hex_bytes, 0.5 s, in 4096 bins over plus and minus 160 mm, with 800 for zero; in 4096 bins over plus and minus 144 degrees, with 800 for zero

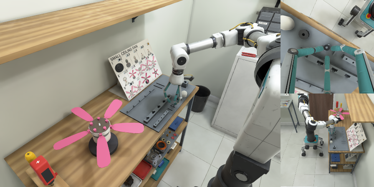R 200 692 810, 0 100 0, -59 0 -81, 25, tips 0 -19 200, 17 9 199, -17 10 199. Base. Camera 1544, 0 61 79, 100 0 0

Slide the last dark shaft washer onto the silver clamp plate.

7F87FD82B7FF80180BDAD800800800800800800800800800800800800
